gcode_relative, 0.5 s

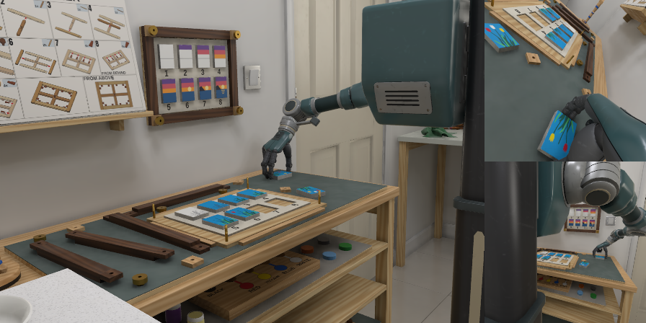R 615 -250 29, 1 0 -100, 7 100 0, 78, tips 15 0 124, 24 93 125, 6 93 125, -10 40 66, -22 39 59. Base. Camera -322 891 357, 68 -70 -19, -72 -69 -4

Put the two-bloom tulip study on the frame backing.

G91 G1 X-0.8 Y-0.2 Z0.2 A0.0 B0.0 C0.0 S65.3
M100 (thumb) 0.0 5.9 0.0
M100 (index) 0.0 -6.1 0.1
M100 (middle) 0.0 -6.7 0.0
